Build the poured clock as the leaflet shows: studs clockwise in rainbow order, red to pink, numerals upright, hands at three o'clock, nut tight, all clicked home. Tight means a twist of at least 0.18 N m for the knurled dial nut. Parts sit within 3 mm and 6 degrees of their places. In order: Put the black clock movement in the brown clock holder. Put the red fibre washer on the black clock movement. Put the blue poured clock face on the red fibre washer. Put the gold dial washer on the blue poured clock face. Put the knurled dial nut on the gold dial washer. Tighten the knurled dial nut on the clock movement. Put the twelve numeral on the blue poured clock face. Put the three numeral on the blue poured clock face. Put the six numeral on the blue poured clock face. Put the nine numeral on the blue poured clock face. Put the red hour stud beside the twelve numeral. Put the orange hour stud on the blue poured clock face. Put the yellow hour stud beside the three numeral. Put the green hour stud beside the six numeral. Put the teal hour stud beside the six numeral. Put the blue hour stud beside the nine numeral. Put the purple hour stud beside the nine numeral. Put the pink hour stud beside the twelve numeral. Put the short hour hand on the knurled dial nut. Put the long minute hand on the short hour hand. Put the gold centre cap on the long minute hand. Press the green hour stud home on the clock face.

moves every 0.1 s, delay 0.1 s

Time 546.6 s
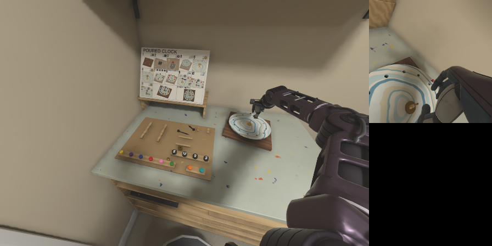C541 R596601385500600500525500597018t514518591i514560591m506536562r492534555l482533550e593547295 E482541

R505499493500503500500 B491489516
R505499493500503500500 B491488517
R506499493500504500500 B491488517
R505500493500504500500 B490488518
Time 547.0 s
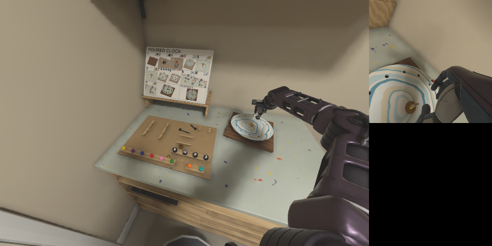C541 R599601383499600500529501596018t514518591i514560591m506536562r492534555l482533550e594548293 E482541

R504499493500504500500 B490487518
R505499492500504500500 B490487519
R507499492500504500500e504497493 B489487519
R505500493500504500500 B489487520
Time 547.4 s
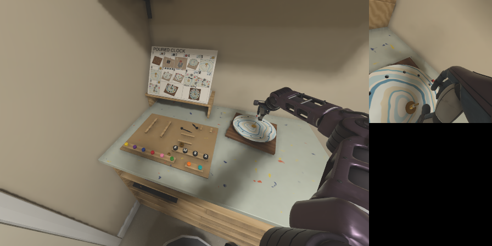C541 R601602380500600499535501594018t514518591i514560591m506536562r492534555l482533550e596547291 E482541

R504498492500504500500 B489486519
R505499492500504500500 B489486520
R506500492500504500500 B488486520
R506499491500504500500 B488485521
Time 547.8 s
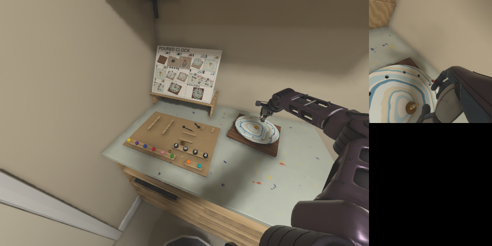C541 R604602377499600500540501592018t514518591i514560591m506536562r492534555l482533550e598547289 E482541

R505498491500504499500 B489485521
R505499491500504500500 B489485521
R505500492500504500500 B488486521
R505499491500504500500 B488486521
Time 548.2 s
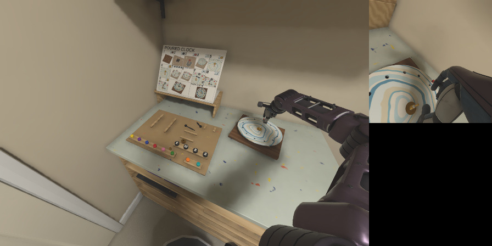C541 R606601374499600500545501589018t514518591i514560591m506536562r492534555l482533550e600548286 E482541

R505499490500504500500 B488486521
R504499490500504500500 B489485521
R505500491500504500500 B489485520
R504499492500504500500 B488485521
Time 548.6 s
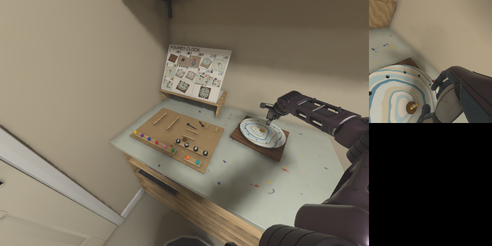C541 R609601370499600500551500586018t514518591i514560591m506536562r492534555l482533550e602549282 E482541

R505500491500505500500 B488486520
R504499490500504500500 B489486520
R503499491500504499500 B489486520
R504500492500504500500 B489486520
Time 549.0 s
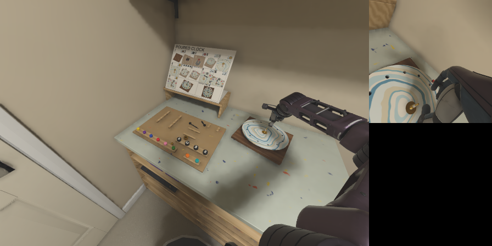C541 R610601367500600500555500584018t514518591i514560591m506536562r492534555l482533550e604549280 E482541

R503500492500504500500 B489487519
R503499491500504500500 B490487518
R502499491500504500500 B490487519
R503499492500504500500 B490488518
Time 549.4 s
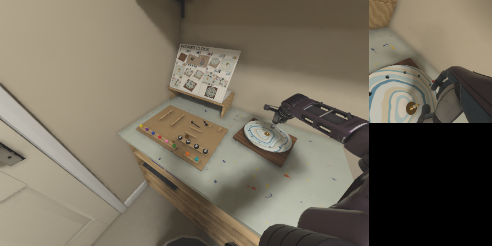C541 R612601364499600500560500580018t514518591i514560591m506536562r492534555l482533550e605550277 E482541

R503499492500503500500 B490488517
R502499492500503500500 B491489516
R502499492500503500500 B491489516
R502500493499503500500 B491489516
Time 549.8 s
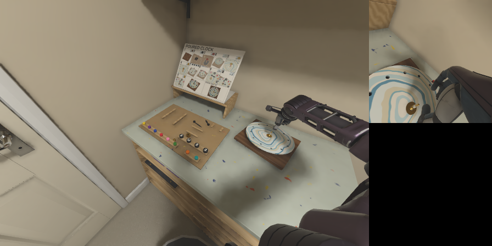C541 R613601361499600500563500577018t514518591i514560591m506536562r492534555l482533550e606551275 E482541

R502499493500503500500 B492489515
R502500493500503500500 B492490514
R501500494500503500500 B493491513
R500499494500502499500 B493492513
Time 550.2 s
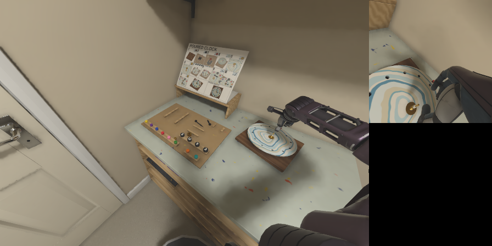C541 R614601359499600500566501575018t514518591i514560591m506536562r492534555l482533550e607552273 E482541

R501499494500502499500 B493492512
R501499495500502500500 B493492511
R501500495500502500500 B494493510
R501500496500502500500 B495494509
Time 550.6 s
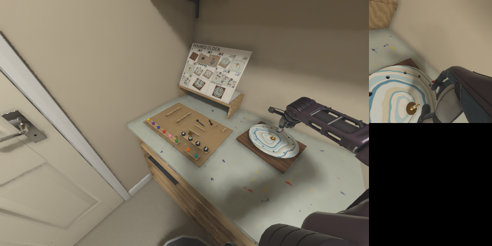C541 R615601357499600500568500573018t514518591i514560591m506536562r492534555l482533550e608552272 E482541

R500500496500502500500 B496494508
R500499496500502500500 B496495507
R500499497 B496496506
R500499497 B497496506
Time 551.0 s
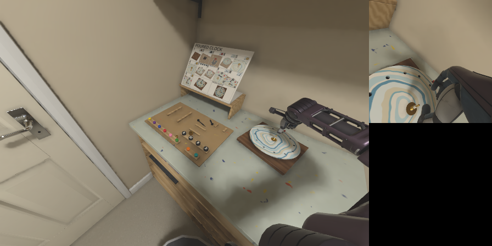C541 R616601355500600500570500571018t514518591i514560591m506536562r492534555l482533550e608553270 E482541

R499499497500501500500 B498497505
B498497504
R499500499
B499499502
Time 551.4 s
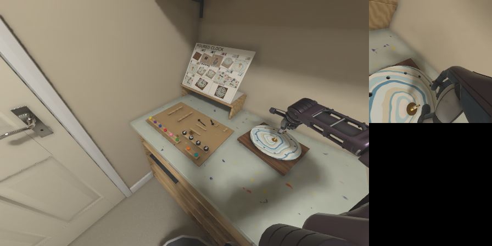C541 R616601355500600500571500571018t514518591i514560591m506536562r492534555l482533550e608553270 E482541

hold
hold
hold
E498500
E485502
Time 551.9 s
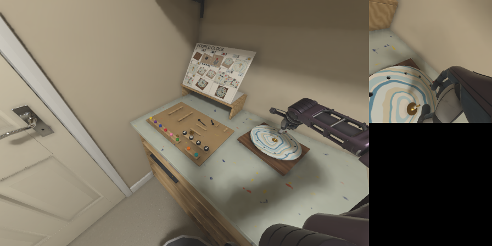C541 R615601355499600500570500571018t514518591i514560591m506536562r492534555l482533550e608553270 E482541

E461506
E439509
E435509
E452507
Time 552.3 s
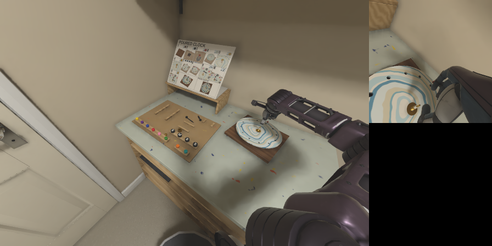C543 R589601375499600500556500583018t514518591i514560591m506536562r492534555l482533550e598552290 E471543

hold
hold
hold
hold
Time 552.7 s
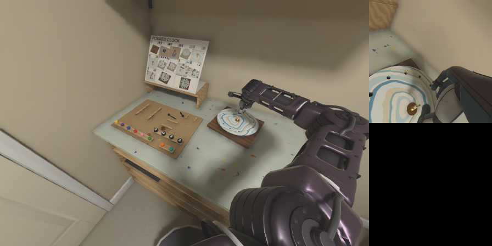C544 R575600383499600500548500588018t514518591i514560591m506536562r492534555l482533550e592552299 E466544

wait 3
Rt500498503i499504505
Rt500491510i498512511
Rt501484514i498522513
Rt499477510i500521508
Rt499480503i501516501
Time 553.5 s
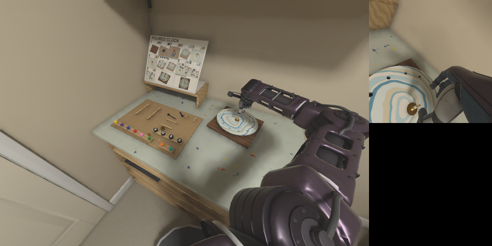C544 R575600383499600500548500588038t514507603i512578604m506536562r492534555l482533550e592552299 E466544

hold
Rt499494499
Ri500501500
Rt500505501i500495502
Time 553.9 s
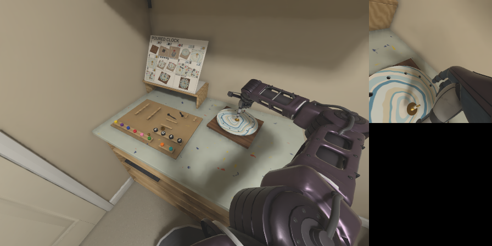C544 R575600383499600500548500588060t513490603i513589604m506536562r492534555l482533550e592552299 E466544

R490499498500497500500t500516501i500482502
R478499497500492500500i500484501
R463499496500487500500t500512500i500489500
R452500495500483500500t500512500i500491500
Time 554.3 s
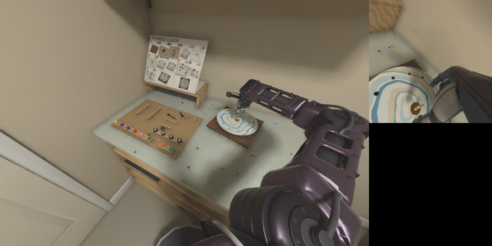C544 R570600382499600500542500591038t513504605i513573606m506536562r492534555l482533550e591551300 E466544

R444500494500481500500t500505500i500497500
R443500494500480500500t500508500i500492500m500500499r500500498l501500499
R442500494500480500500t500504500m500500501r500500501l501500500
R443501494500480500500r500500501
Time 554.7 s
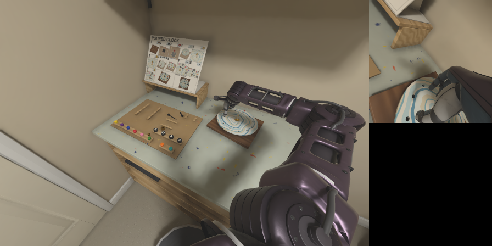C544 R549600380500600500517500598026t513513605i513566606m506536561r492534555l482533549e587550305 E466544

R443501494500480500500t500499500r500500501
R443502494500479501500t500505499i500493499m500500499r500500499
R443502494500480501500t500501500i500498500m499500500r500500499e478492519
R443502494500480500500i500501500e476490519
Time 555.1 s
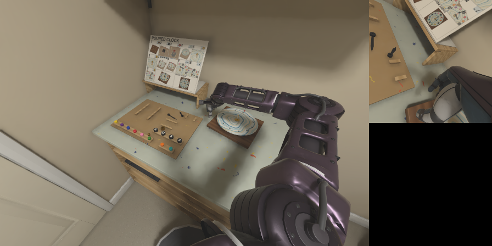C544 R526601378500600500489500599020t513516604i513560605m506536562r492534555l482533550e580548312 E466544

R443502494500480500500
R444504494500480500500
R444505494500480501500
R443506494500479501500
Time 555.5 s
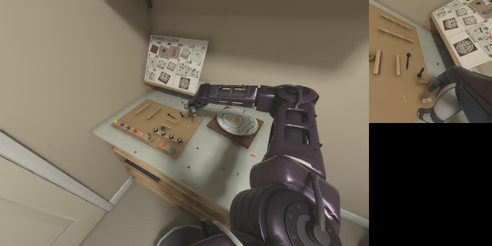C544 R504603376501600500463500593022t513516605i513563605m505536562r492534555l482533550e568545321 E466544

R443507494500479500500
R445509494500480500500e461497516
R447513494500481500500
R450516494500481501500
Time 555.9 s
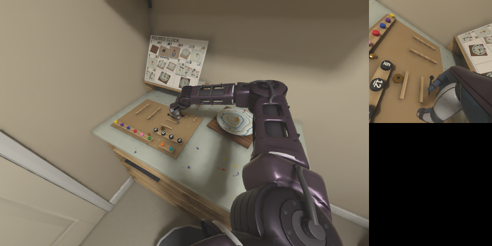C544 R482606374501600500438501578022t513515605i513563605m505536562r492534555l482533550e552544327 E466544

R462520495500484501500
R476520497501488501500
R489515498501493500500
hold
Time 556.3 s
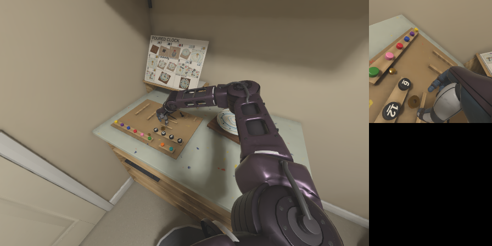C544 R468614373500600500423500564022t513515605i513563605m505536562r492534555l482533550e543549330 E466544

hold
hold
R500499499
R500500499
R500507499
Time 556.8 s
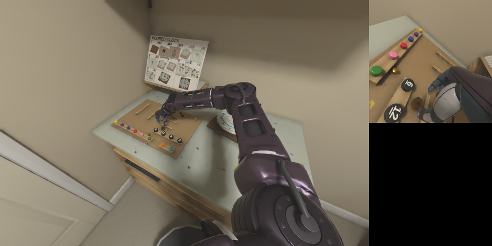C544 R467615373500600500423500563022t513515605i513563605m505536562r492534555l482533550e542549330 E466544

R500517500
R500520500
R500517499500500501500
R500509499
